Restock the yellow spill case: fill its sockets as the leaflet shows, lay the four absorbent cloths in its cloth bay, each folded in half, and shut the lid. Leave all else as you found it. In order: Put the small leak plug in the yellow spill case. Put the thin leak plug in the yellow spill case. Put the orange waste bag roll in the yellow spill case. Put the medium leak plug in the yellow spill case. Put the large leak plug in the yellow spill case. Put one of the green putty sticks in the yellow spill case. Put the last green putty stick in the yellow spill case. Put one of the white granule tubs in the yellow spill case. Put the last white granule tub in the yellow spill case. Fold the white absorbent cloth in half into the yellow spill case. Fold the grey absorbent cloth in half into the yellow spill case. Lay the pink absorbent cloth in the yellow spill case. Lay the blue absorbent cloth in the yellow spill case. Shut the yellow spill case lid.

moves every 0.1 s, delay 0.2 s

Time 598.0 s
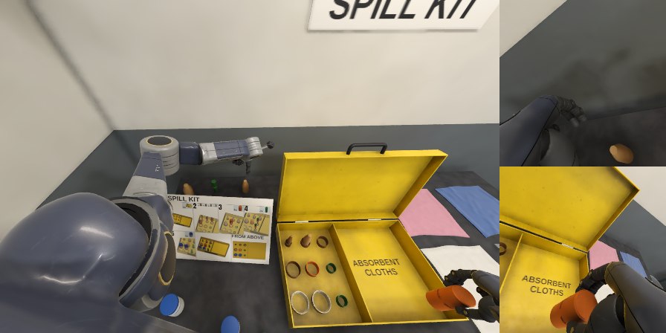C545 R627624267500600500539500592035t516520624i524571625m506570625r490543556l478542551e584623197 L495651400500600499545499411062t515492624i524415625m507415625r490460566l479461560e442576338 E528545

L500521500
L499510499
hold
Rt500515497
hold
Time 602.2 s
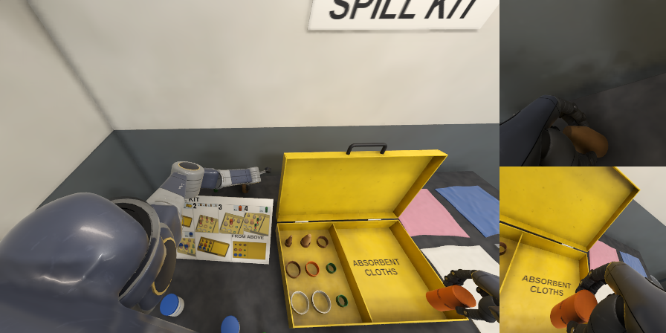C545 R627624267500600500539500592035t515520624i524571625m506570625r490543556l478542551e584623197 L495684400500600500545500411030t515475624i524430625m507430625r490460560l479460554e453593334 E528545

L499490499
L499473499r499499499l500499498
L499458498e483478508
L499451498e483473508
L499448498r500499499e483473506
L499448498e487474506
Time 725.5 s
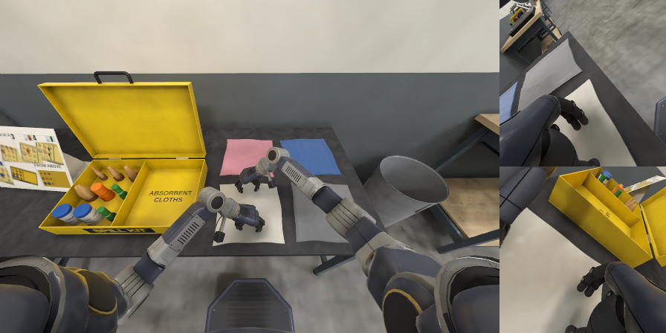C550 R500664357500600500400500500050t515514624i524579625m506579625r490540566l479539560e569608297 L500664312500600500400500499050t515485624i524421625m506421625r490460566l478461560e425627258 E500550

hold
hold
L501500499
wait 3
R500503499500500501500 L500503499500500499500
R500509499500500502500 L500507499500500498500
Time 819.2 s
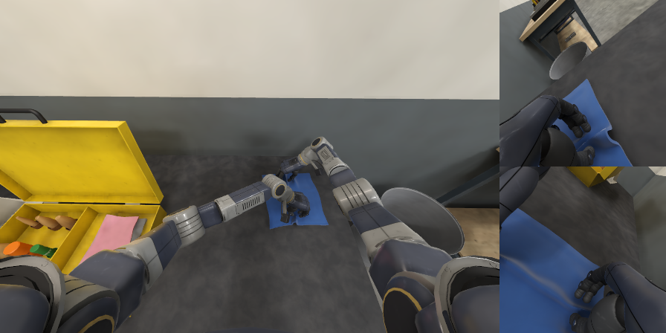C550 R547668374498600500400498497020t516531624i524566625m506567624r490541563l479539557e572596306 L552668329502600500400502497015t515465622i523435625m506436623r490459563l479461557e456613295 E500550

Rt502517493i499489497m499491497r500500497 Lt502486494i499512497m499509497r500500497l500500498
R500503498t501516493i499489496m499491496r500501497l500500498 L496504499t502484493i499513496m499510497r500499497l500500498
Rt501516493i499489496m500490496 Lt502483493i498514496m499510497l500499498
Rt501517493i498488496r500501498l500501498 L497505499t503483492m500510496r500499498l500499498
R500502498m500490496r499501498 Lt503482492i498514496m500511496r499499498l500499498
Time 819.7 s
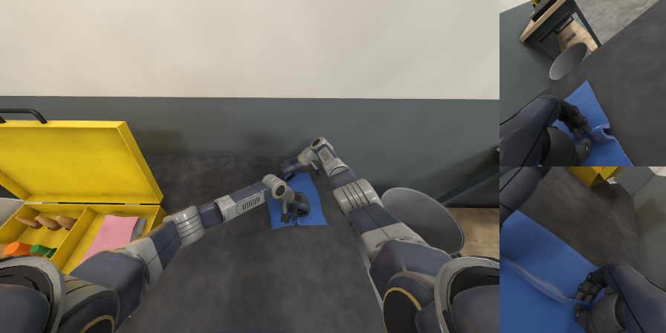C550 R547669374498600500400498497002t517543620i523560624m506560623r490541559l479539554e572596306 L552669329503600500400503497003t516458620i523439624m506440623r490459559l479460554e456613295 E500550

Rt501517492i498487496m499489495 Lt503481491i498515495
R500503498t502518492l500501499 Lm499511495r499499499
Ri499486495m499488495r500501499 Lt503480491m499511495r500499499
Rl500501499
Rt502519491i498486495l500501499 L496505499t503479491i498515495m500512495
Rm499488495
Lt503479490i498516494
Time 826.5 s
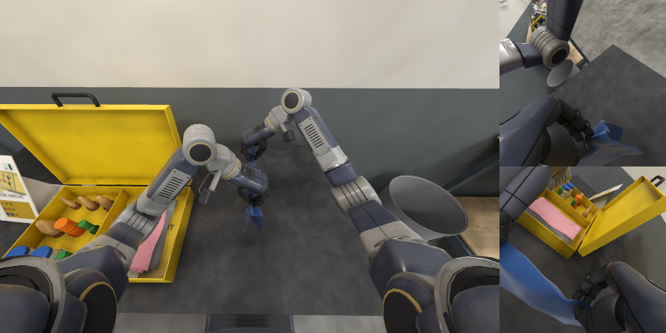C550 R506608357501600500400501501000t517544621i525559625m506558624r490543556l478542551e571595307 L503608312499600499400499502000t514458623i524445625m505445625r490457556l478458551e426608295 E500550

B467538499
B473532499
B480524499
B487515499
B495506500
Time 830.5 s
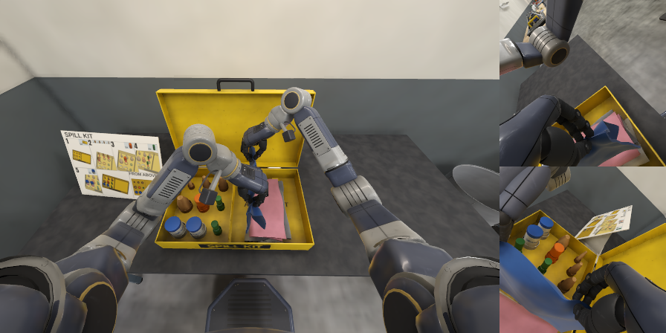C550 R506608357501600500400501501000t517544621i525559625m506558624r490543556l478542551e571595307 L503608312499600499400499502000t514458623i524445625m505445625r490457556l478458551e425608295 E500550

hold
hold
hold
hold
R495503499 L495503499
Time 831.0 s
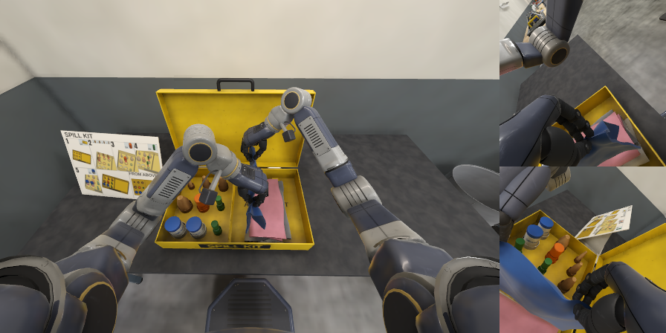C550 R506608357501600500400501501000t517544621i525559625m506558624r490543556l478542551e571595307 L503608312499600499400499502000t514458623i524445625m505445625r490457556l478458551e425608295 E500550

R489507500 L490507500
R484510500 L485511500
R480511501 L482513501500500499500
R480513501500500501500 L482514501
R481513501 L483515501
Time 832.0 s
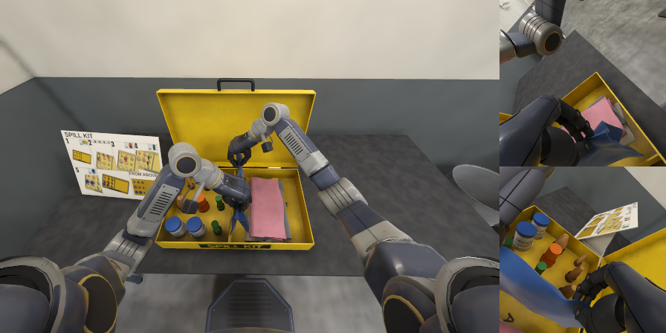C550 R493622358500600500400500501000t517544621i525559625m506558624r490543556l478542551e563599306 L492623313500600500400500502000t514458623i524445625m505445625r490457556l478458551e421618277 E500550

R516512498500500503500 L518511499500499503500
R521509499501500503500 L522508499501500503500
R523507499500500503500 L523507498501500503500
R523507498500500503500 L523507498500500503500
R523508498500500503500 L522509499500500503500
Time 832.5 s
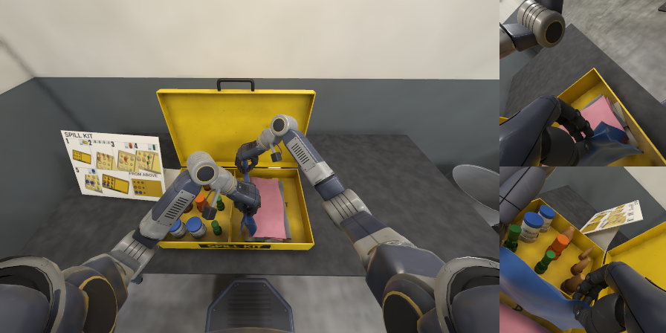C550 R500629358496600500400496501000t517544621i525559625m506558624r490543556l478542551e567604302 L500629313496600500400496501000t514458623i524445625m505445625r490457556l478458551e424619279 E500550

R522511499500500503500e512506491 L520511499500500503500e508495512
R520513499500500503500 L519513498501500503500
R519514499500500503500 L519514498501500502500
R519514499500500503500 L519514498500500502500
R519515498500500502500 L519514499500500503500
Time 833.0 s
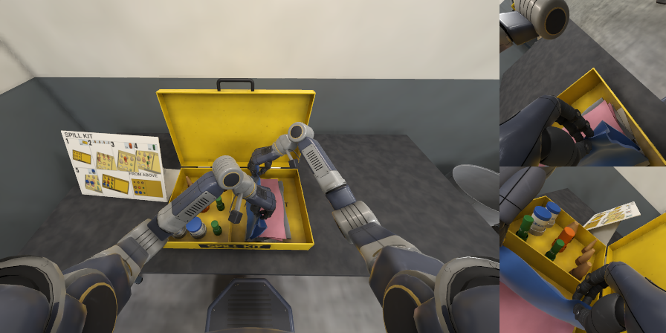C550 R513636358489599500401489501000t517544621i525559625m506558624r490543556l478542551e574609294 L512636313489599500401489501000t514458623i524445625m505445625r490457556l478458551e431617286 E500550

R519514498500500502500 L519514499
R519514499500500502500 L519514499501500502500
R520514499500500503500 L519514499501500502500
R519514499500500503500 L519513499500500502500
R519514499500500502500 L519513498500500502500
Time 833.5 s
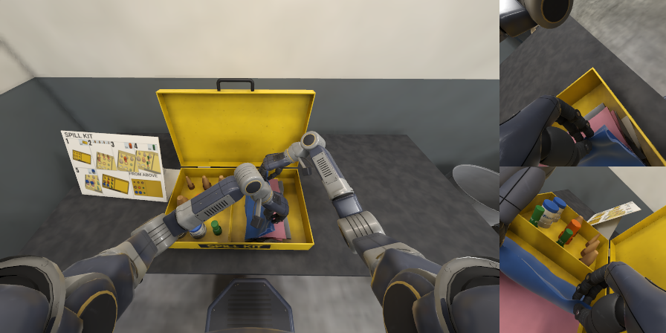C550 R523644358484599500401484501000t517544621i525559625m506559624r490543556l478542551e577613289 L523645313484599500401484502000t514458623i524445625m505445625r490457556l478458551e438616290 E500550

R519514499500500502500 L518514498501500502500
R519513499500500502500m499487494 L517513499501500502500
R514510498500500502500 L514510499500500502500
R509506498 L509506499
R503503499 L503503499
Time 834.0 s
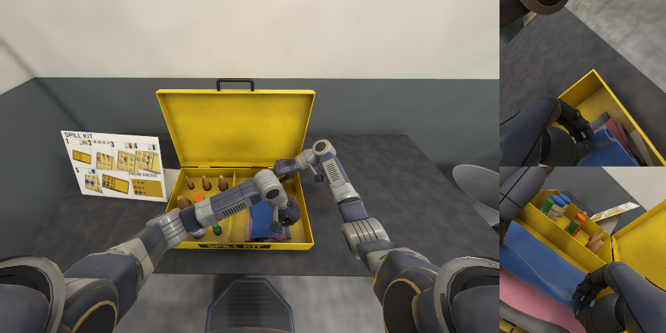C550 R533652358480598500402480501000t517544621i525559625m506558625r490543556l478542551e578614286 L533652313479598500402479502000t514459623i524446625m505445625r490457556l478458551e446614294 E500550

L500500499
hold
hold
hold
hold
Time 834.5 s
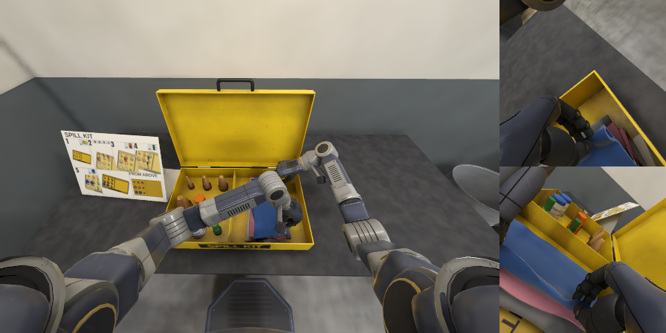C550 R534653358479598500402479501000t517544621i525559625m506558625r490543556l478542551e579614286 L534653313479598500402479502000t514459623i524446625m505445625r490457556l478458551e447614294 E500550

hold
R499498499 L498500499
hold
R499499499
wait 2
Rt501518492i497487495m500489494l500500501 Lt504476488i496513494m501512493r500500501
Rt500504498i498495498m500497497r500499502l501499503 Lt502491496i498502498m501502497r500500503l500501501
Rt499487502i499505500m500507500r500498507l501498507 Lt501509500i499491500m501491500r500502508l501502506
Rt498482503i499509500m500510501r500498506l500498504 Lt501516501i500487500m500487500r500501506l501502505
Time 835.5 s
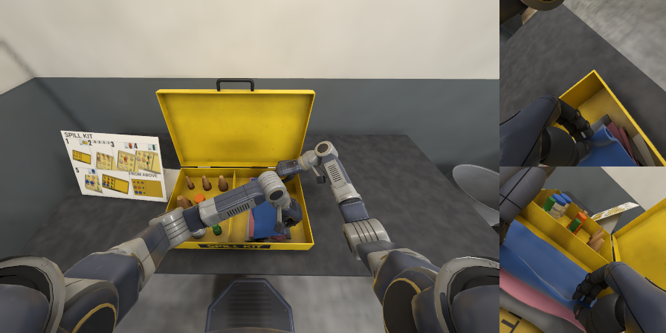C550 R534653358479598500402479501000t517544621i525559625m506558625r490543556l478542551e579614286 L533653313479598500402479502000t514458623i524445625m506445625r490458556l478458551e447614294 E500550

Rt498480503i499510500m500510501l500499503 Lt500519502i500487500m500487501l500501504
Rt499489502i500506501m501505501r500500502l500500502 Lt500512501i500492500m500492500r500500502l500500502
Rr500500502 Lt500504500i500498500m500498500r500500502l500500502
Rt500501500i500499500r500500502 Lr500500502
Ri500499500r500500502l500500502 Lt500499500r500500502l500500502
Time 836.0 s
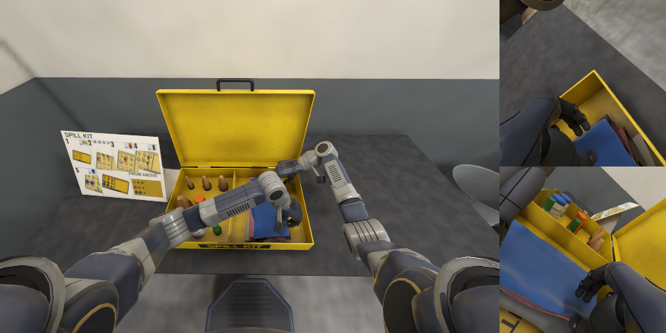C550 R534653358479598500402479501030t515524624i523569625m506569625r490541563l478539557e579614286 L533653313479598500402479502030t515476624i523430625m506430625r490459563l478461557e447614294 E500550

Rr500500502 Lr500501501
Lr500501501
Ll501500501
Rl501500500
R500494499t500491500i500508500m500508500 L500494499t500509500i500491500m500491500
R501486499t500489500i500511500m500511500 L501486498t500511500i500489500m500489500
R502476499 L503476498i500491500m500491500e503490511
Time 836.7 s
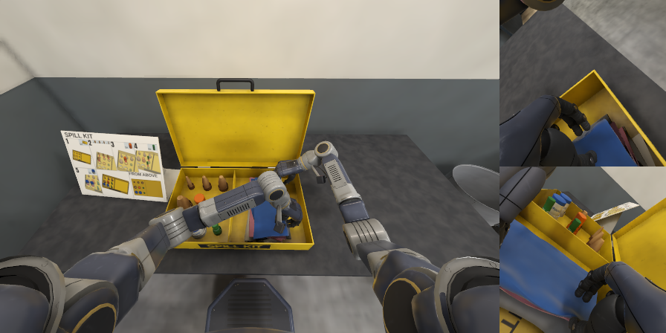C550 R534652358479598500402479501030t515524624i524570626m507570626r490541566l479539560e579614286 L534652313479598500402479502031t515476624i524430625m506430625r490460566l479461560e447613294 E500550

R503469498500500498500 L503469499500500498500e502489512
R504465499500500495500 L503465500500500495500e500491509
R502464499500500492500e509486512 L502464499500500492500
R501464499500500491500e509483514 L502465499500500491500
R501464499500500490500 L501465499500500491500
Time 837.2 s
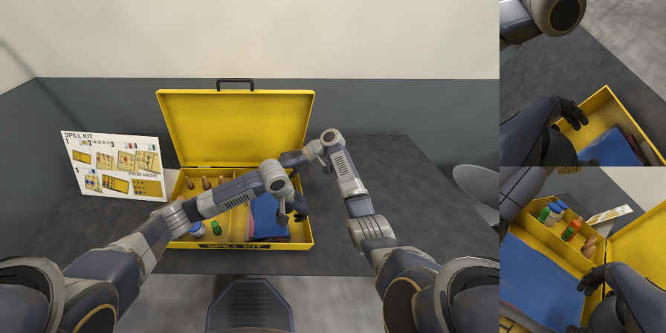C550 R536635358486599501401486501050t515515624i524579626m507580625r490541566l479539559e582610289 L536635313487599500401487502049t515486624i524421625m506421625r490460566l479461560e447609299 E500550

R501469499500500491500 L501469499500500492500
R501478499499500494500 L501478499500500494500
R501487499499500497500 L500488499500500496500
R500495499500500499500 L500495499
hold
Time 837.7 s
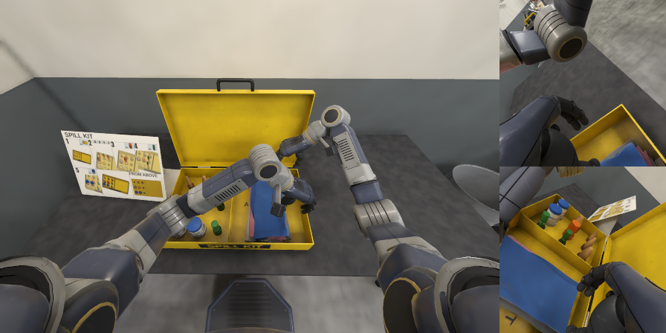C550 R538622358500600500400500501050t515515624i524579626m507580625r490541566l479539559e585602295 L537622313500600501400500502049t515486624i524421625m506421625r490460566l479461560e446608300 E500550

hold
hold
R506497497500502500500 L495493500500495500500t500494500i500505500m500505500
R514495495500505500500 L491486502500490499500
R521493493500508500500 L489480503500487499500t500494500i500505500
R524493492500509500500 L487477504500485500500t500499500i500501500
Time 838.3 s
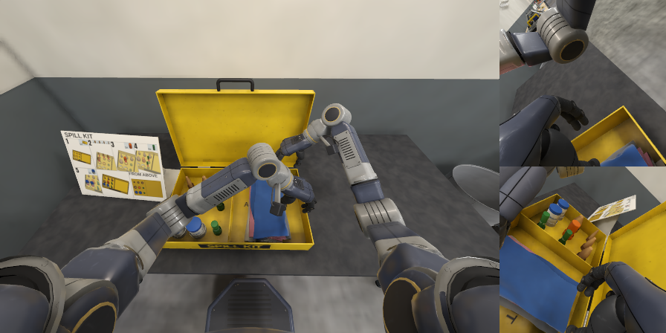C550 R540621357500600500400500504050t515515624i524579626m507580625r490541566l479539559e586603294 L536620313500600500400500496045t515483624i524423625m506423625r490460566l479461560e445608300 E500550

R526492491500510500500 L485475505501484500500t500494499i500503499m500503499r500500499l500500499
R526492491500510500500 L485475505501484499500t500498500i500503500m500503500r500500501l500501500
R525492492500510499500 L486475505501483499500t500495499i500503500r500500499l500500499
R524493492500510499500 L486474505500483500500t501488498i499506499m500506499r500500497l500500498
R523494490500510500500 L485474504500484500500t500498500i500501500m500501500r500500499l500499500e500486512
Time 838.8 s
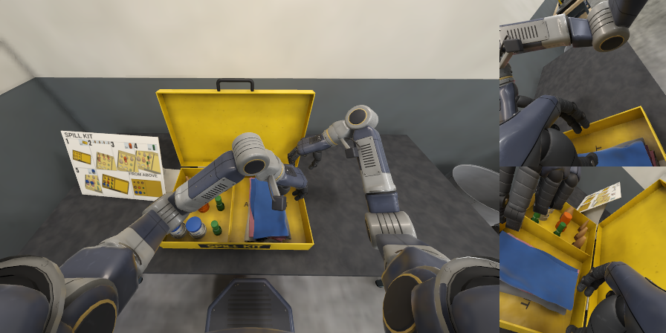C550 R554617354500600500402500522050t515515624i524579626m507580625r490541566l479539559e591606287 L529607317502600501406502467034t515477624i524428625m506428625r490460566l479461560e444605303 E500550

R521494489500509500500e510503488 L485475504501484499500t499504501i500499501m500499501r500500501l500500501e499484511
R519495489500509500500e509502488 L485475505501483499500i501497501m500497501
R517496489500510500500e510501486 L486474505500483500500
R514497488500510500500e511501484 L486475504500484500500e498475515
R513497487500510500500e508503485 L485475505501484499500e490467517
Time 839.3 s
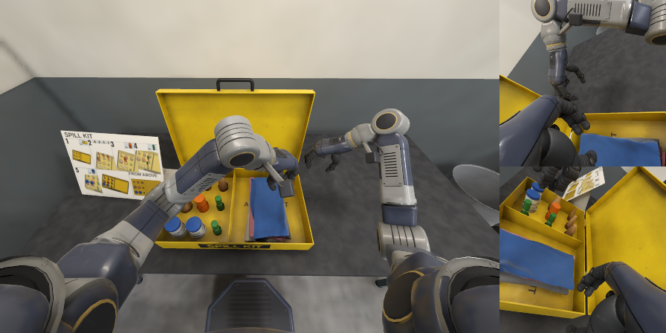C550 R567614348500600500408499540050t515515624i524579626m507580625r490541566l479539559e596608279 L521592320503600503421504439033t515477624i524429626m506429625r490460566l479461560e445596309 E500550

R512498486500510500500e503505486 L484475505501484499500e487462516
R511498486500510499500 L484474507500484500500e485459515
R511498486499510499500 L483473511500484500500e484457512
R512498487499510500500e504503485 L482471515501484500500e482457508
R512499487500510500500e507501482 L481470520501485500500e477453504
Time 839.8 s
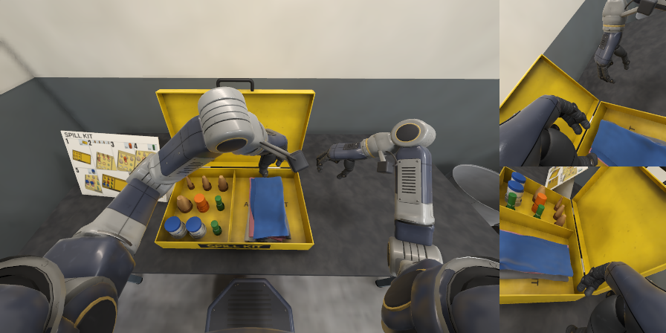C550 R574613342500600500418500557050t515515624i524579626m507580625r490541566l479539559e598611270 L513578324503600504444505417034t515478624i524429625m506429625r490460566l479461560e438575317 E500550

R511499486500509500500e504503483 L480468524501485499500e473450499
R511498486500509500500e500505487 L478467526501486499500e472449494
R511498486500510500500e498506488 L477467527501486500500e475450490
R511498486500510500500e499505488 L477467528501485500500e485462491
R512498487500510500500e502502486 L478467528501486499500e495475494
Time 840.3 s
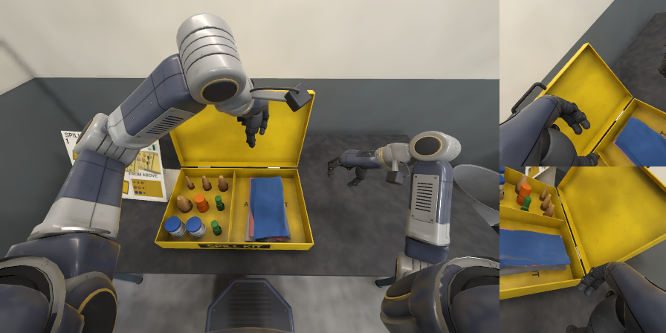C550 R581613335500600500430500572050t515515624i524579626m507580625r490541566l479539559e599614261 L503561337502600506470507405034t515478624i524429625m506429625r490460566l479461560e425547316 E500550

R512499487500510500500e505500484 L480471529501487500500e499481496
R512499486500510500500e502501485 L482475531501488500500e502484497
R512498486500509500500 L485481535501491500500e505489499
R511498486500509499500 L489488540501494500500e505494500
R511499487499510500500e500501487 L493496544e508498502
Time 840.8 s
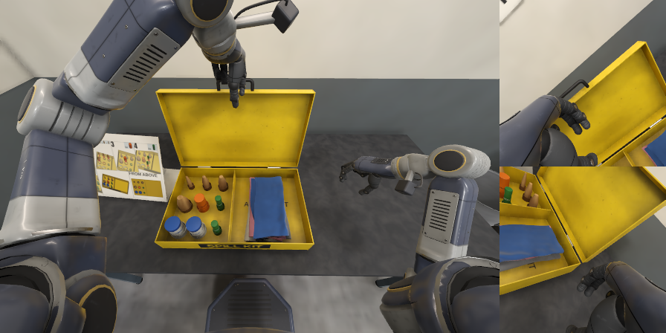C550 R588612328500600501445499584050t515515624i524579626m507580625r490541566l479539559e600615253 L492545355500600508495508400034t515478624i524429625m506429625r490460566l479461560e424537314 E500550

R512499487499510500500e504498484 L495501546
R512498486500510500500e502500485 L497503546
R512498486500510500500 L497504547
R511498486500510500500 L497503547502500500500
R511499487500509500500 L497504545
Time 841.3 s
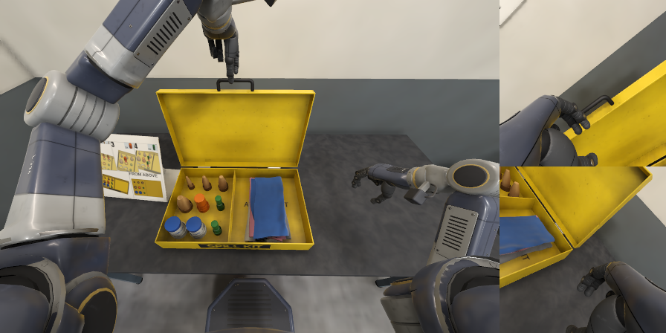C550 R595612320500600500462500593050t515515624i524579626m507580625r490541566l479539559e599616245 L489544380500600507498507400034t515478624i524429625m506428625r490460566l479461560e432536315 E500550

R508499490500507499500 L497503535
R505499493500505499500 L498502522
R502499495 L499500510
hold
hold
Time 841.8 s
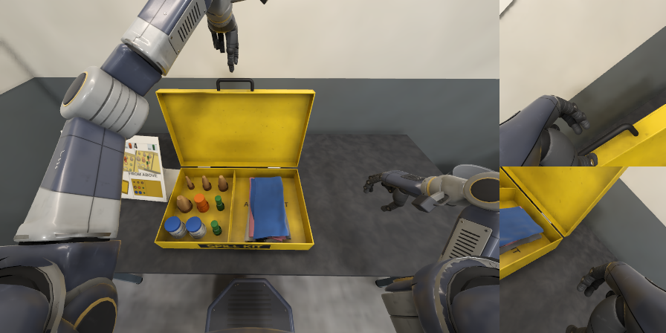C550 R600612315500600500475500597050t515515624i524579626m507580625r490541566l479539559e597618242 L488546400500600508499508400034t515478624i524429625m506428625r490460566l479461560e443535317 E500550

hold
L499505499t500498500i500501500
L499511499t501494499i499503499m500502499r500500499l500500499
L498515499t500499500i500501500m501500500r500500501l501500500
L498517499m500501500r500500501e493508502
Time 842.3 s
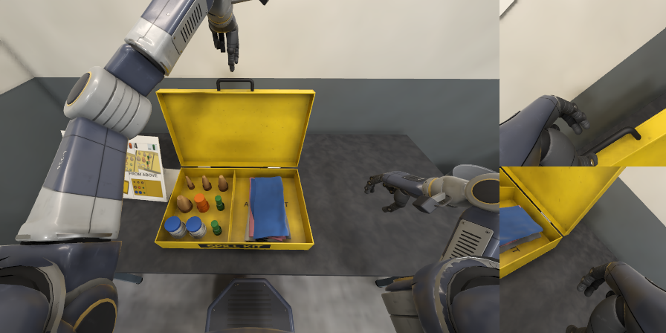C550 R600612315500600500475500597050t515515624i524579626m507580625r490541566l479539559e597618242 L488547400500600509498509400033t515477624i524429625m506429625r490460566l479461560e441537317 E500550

L498518499r500500501
L498517499t500501500
R499499499 L499514499
L499509499
hold
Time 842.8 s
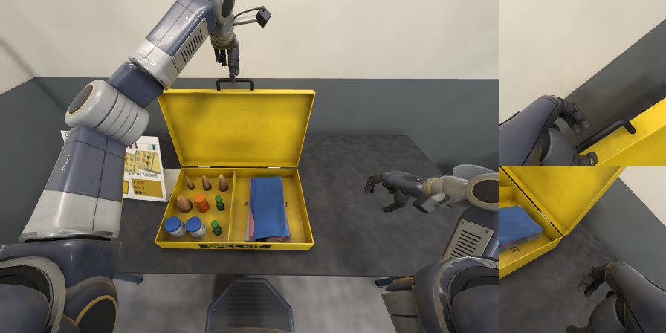C550 R600611315500600500475500597050t515515624i524579626m507580625r490541566l479539559e597618242 L488557400500600509498509400031t515476624i524430625m506430625r490460566l479461560e437542318 E500550

hold
L499499498
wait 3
Lt500495500i500505500m500504500
hold
Li500505500m500504500
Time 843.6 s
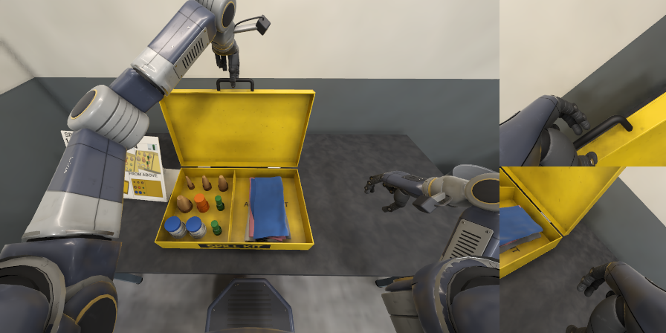C550 R600611315500600500475500597050t515515624i524579626m507580625r490541566l479539559e597618242 L488559400500600509499509400031t515476624i524430625m506430625r490460566l479461560e437543318 E500550

Lt500496500i500505500m500504500
Lt500496500i500505500m500504500
Li500505500m500504500
Lt500496500i500501500m500505500
Lt500496500m500505500
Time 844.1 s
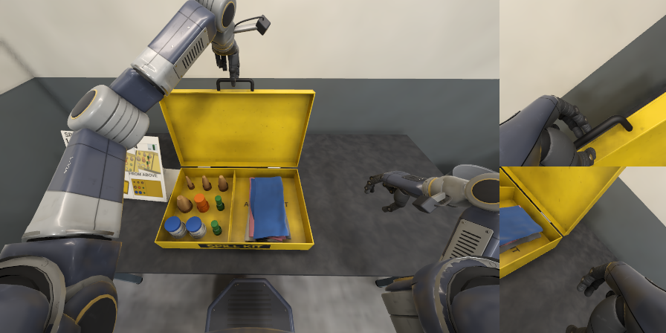C550 R600611315500600500475500597050t515515624i524579626m507580625r490541566l479539559e597618242 L488559401500600509499509400017t515469624i524437626m506436625r490460566l479461560e437543318 E500550

Lt500496500m500500501
Lt500496500m500499500
Lt500496500
Lt500496500
Lt500496500
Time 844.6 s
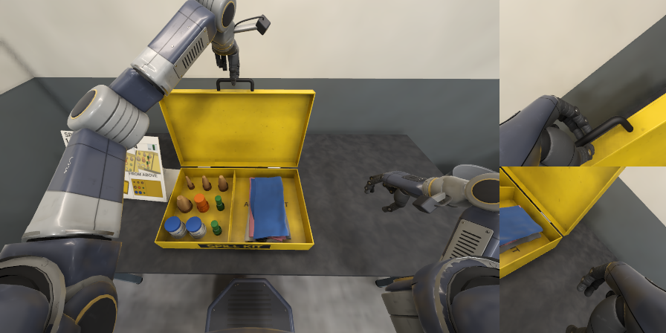C550 R600611315500600500475500597050t515515624i524579626m507580625r490541566l479539559e597618242 L488558400500600509499509400011t515464624i524438626m506438626r490460566l479461560e437543318 E500550

Lt500500499i499502499m500502499
Lt501492497i499506498m500506498r500500498l500500499
Lt501485494i498510497m499510496r500500497l500500497
Lt502480492i498512496m499511495
Lr500500497
L498499498r500500497l501500497
Li499510497m500509496
Lr500500497
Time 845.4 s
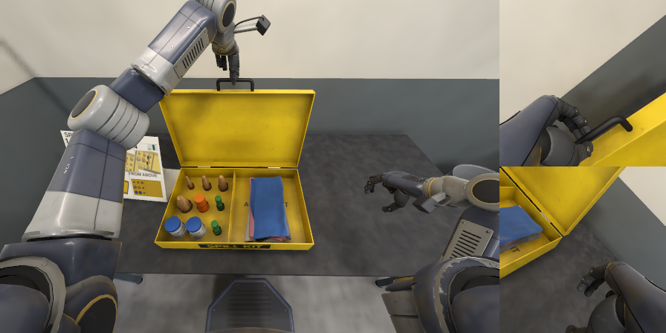C550 R600611315500600500475500597050t515515624i524579626m507580625r490541566l479539559e597618242 L488559400500600509498509400006t515461624i523439625m506439625r490460563l479461557e437543318 E500550

Lr500500497l500500498
hold
hold
Lr500499498l500499498
hold
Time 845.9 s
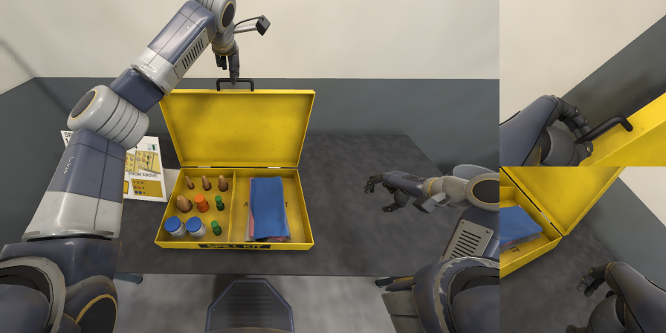C550 R600611315500600500475500597050t515515624i524579626m507580625r490541566l479539559e597618242 L488559400500600509499509400006t515461624i524439625m506439625r491460558l479460552e437543318 E500550

L498498498
Lr499499499l500499499
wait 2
L497497491501500500500r500498499l500499500
L497496484502500500500
L497495478503500500500
L497495474504500500500
L497496472504500499500e480501495
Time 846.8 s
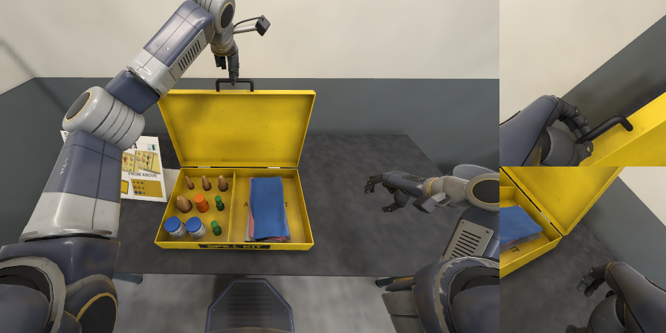C550 R600612315500600500475500597050t515515624i524579626m507580625r490541566l479539559e597618242 L488558397500599510498510401006t516461624i524439625m506439625r490458556l478458551e434543317 E500550

L497497472503500499500
L497498472503500500500
L497499472503500500500
L497500472503500500500
R498499499500500500500 L497500472504499500500
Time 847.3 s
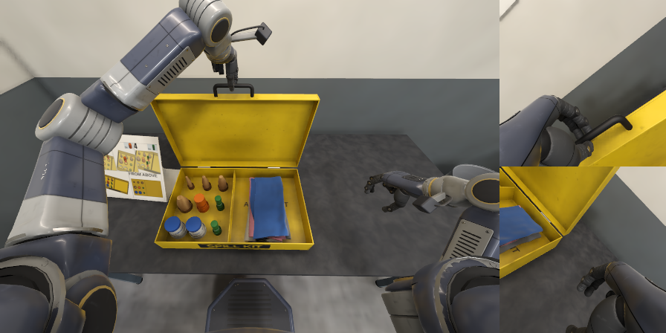C550 R600611315500600500475500597050t515515624i524579626m507580625r490541566l479539559e597618242 L487556382500598519498519402006t516461624i524440625m506439625r490457556l478458551e421546315 E500550

L497501472503499500500e488501495
L497502472503500500500e489500495
L497503472503500500500e491502496
L497504472503500500500e492501496
L497505472503500500500
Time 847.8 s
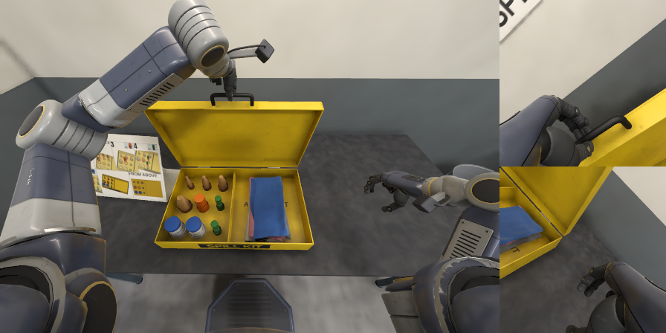C550 R600611315500600500475500597050t515515624i524579626m507580625r490541566l479539559e597617242 L487557368500596527498527404006t516461624i524440625m506440625r490457556l478458551e415547312 E500550

R499499499 L497505472503500500500
L497506473503499500500
L497507474504499500500
L497508474504500500500t500479492m499507498e496499497
L497508474503500500500e495493496
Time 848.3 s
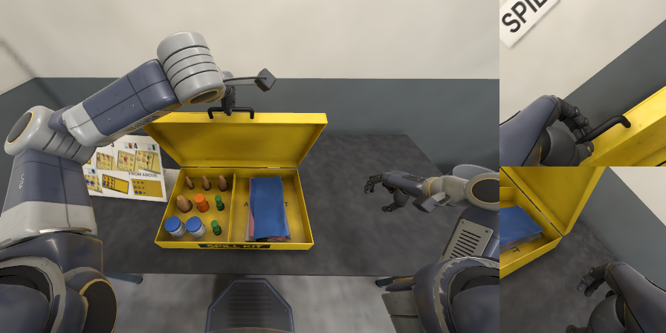C550 R600612315500600500475500597050t515515624i524579626m507580625r490541566l479539559e597618242 L487560353501594534499534406006t516462624i524440625m506440624r490457556l478458551e412549310 E500550

L497507479502500500500e497491496
L497505485501500500500e496491496
L497502492
L497500497
hold
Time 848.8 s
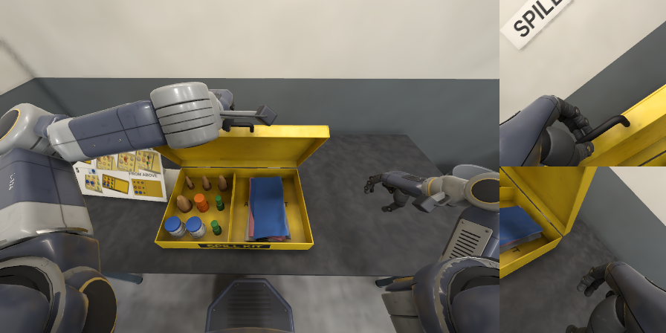C550 R600612316500600500475500597050t515515624i524579626m507580625r490541566l479539559e597618242 L487564344501592539498539408007t516462624i524440625m506440625r490457556l478458551e409545309 E500550

hold
L498499500
B499500500
L498500502 B498500500
L498500503 B496500500
L498500504 B495500500
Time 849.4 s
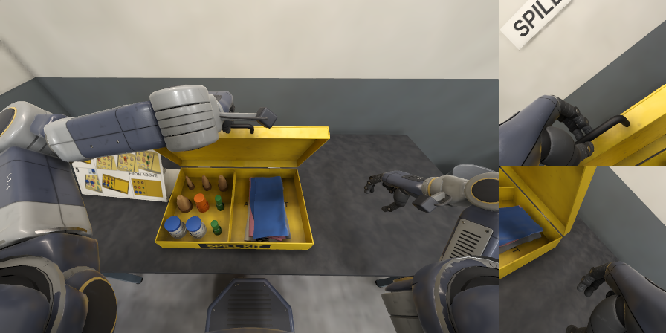C550 R600612315500600500475500597050t515515624i524579626m507580625r490541566l479539559e597618242 L487564343501592539498539408006t515462625i524440625m506440625r490457556l478458551e410545309 E500550

L498500505 B494500500
L497499506500499500500 B493500500
L497499508 B492500500
L498500509 B491500500
L498500509 B490500500
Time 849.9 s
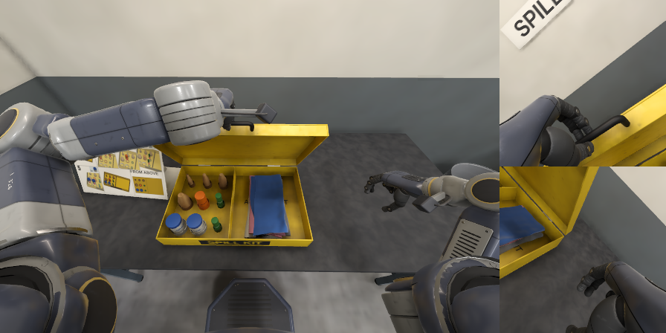C550 R600612315500600500475500597050t515515624i524579626m507580625r490541566l479539559e597618242 L487564347501592539499539408006t515462625i524440625m506440625r490457556l478458551e409546309 E500550

L497500510 B489500500
L497499512t500478490i498508497 B488500500
L498499513e498498499 B487500500
L498500513e498498499 B487500500
L497499513e500501500 B486500500
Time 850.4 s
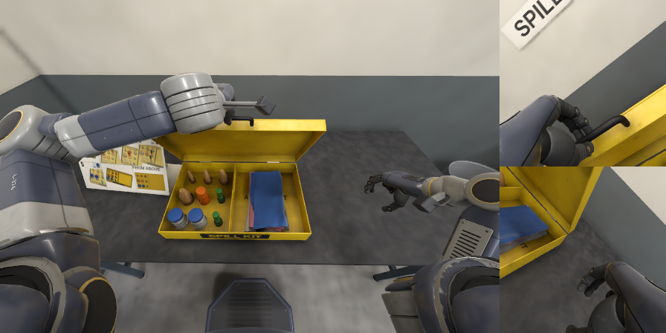C550 R600612315500600500475500597050t515515624i524579626m507580625r490541566l479539559e597618243 L487564352501592539499539408006t515462624i524440625m506440625r490457556l478458551e409547310 E500550

L497499515 B485500500
L497499515 B485500500
L497499515500500500500 B484500500
L497499516 B484500500
L497499516 B484500500
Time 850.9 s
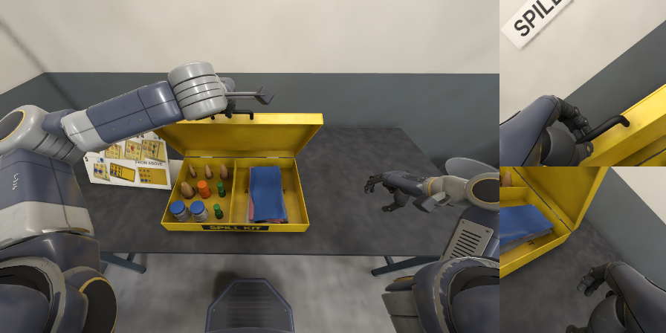C550 R600611315500600500475500597050t515515624i524579626m507580625r490541566l479539559e597617242 L487564361501592539499539408006t515462624i523440625m506440625r490457556l478458551e410547309 E500550

L498499516 B484500500
L498499516 B483500500
L497499516e504500502 B483500500
L497499516e504500502 B483500500
L497499516e504500502 B484500500
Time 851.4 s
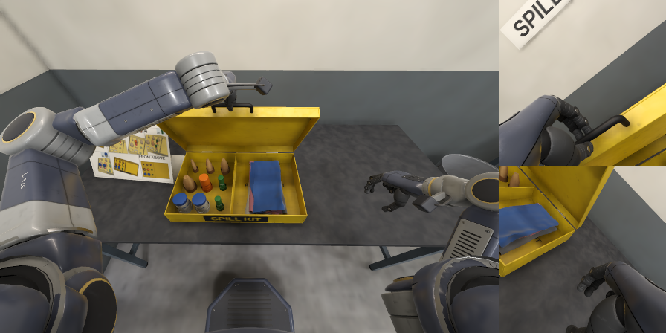C550 R600611315500600500475500597050t515515624i524579626m507580625r490541566l479539559e597618242 L487564371501592539498539408006t515462624i523440625m506440625r490457556l478458551e411548310 E500550

L497499516e504499502 B484500500
L497499516 B484500500
L497499515 B484500500
L498499514 B485500500
L497499514 B486500500
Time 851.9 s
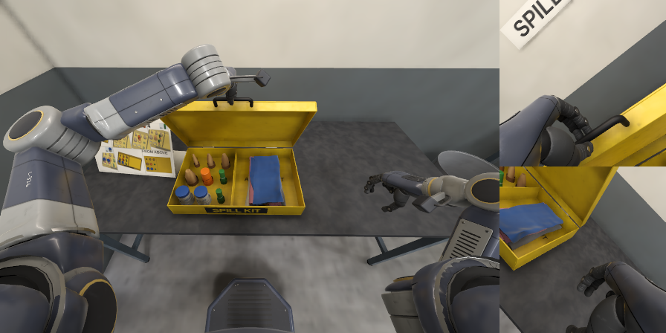C550 R600612315500600500475500597050t515515624i524579626m507580625r490541566l479539559e597618242 L487564380501592539498539408006t515462624i523440625m506440625r490457556l478458551e413548311 E500550

L497499514 B487500500
L498499513 B487500500
L497499512 B488500500
L497499511 B489500500
L497499510 B489500500
